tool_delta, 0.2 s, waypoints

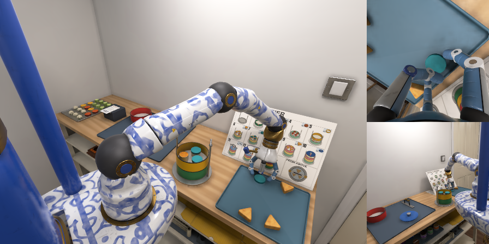R 338 615 586, -16 96 -24, 54 29 79, 54, tips 0 23 115, 36 21 147, -36 21 146. Base. Camera 648, 0 50 87, 100 0 0

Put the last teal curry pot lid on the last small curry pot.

R500500500500500500491t500500499i494496500m506497501 B500500500
